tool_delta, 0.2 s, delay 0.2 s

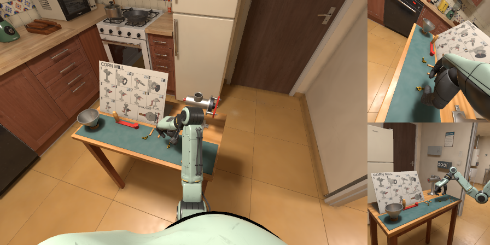R -78 672 478, 0 100 -1, -78 0 62, 14, tips 22 33 128, 23 79 130, 8 52 90, -13 48 80. Base. Head 31 49. Camera 739, 0 75 66, 100 0 0

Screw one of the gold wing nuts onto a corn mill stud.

R500500510500499499501t500500500i500500500m499500500r500500500 B500500500 E499500
